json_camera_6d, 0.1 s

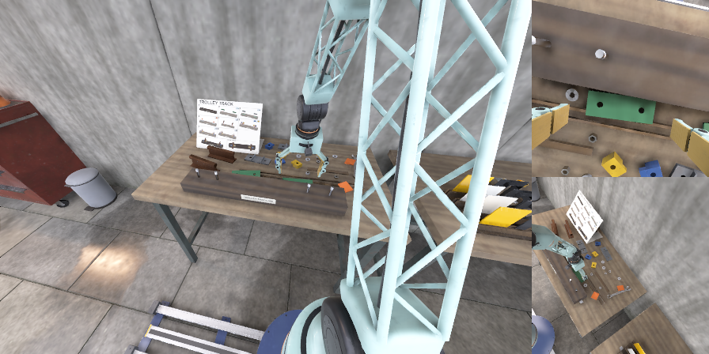R 161 -20 859, 2 64 77, -99 -9 10, 172. Base. Head -20 42. Camera 639, 0 -75 -66
{"arm": {"position": [0.161, -0.020, 0.859], "rotation": [-0.130, 0.765, -0.631, -0.991, -0.086, 0.100], "gripper": 0.172}, "base": [0.000, 0.000, 0.000], "head": [-0.344, 0.727]}

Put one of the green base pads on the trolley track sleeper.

{"arm": {"position": [0.161, -0.005, 0.873], "rotation": [-0.130, 0.765, -0.630, -0.991, -0.087, 0.099], "gripper": 0.172}, "base": [0.000, 0.000, 0.000], "head": [-0.343, 0.727]}
